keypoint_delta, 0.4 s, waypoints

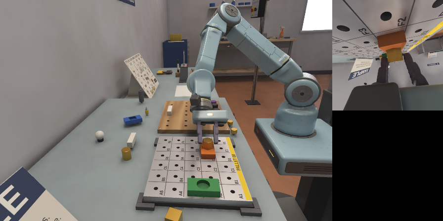R 92 309 512, -7 69 -72, 99 -1 -11, 33. Base. Camera 359, -2 38 92, 100 5 0

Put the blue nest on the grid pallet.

R471446517502506507501522525 B500500500
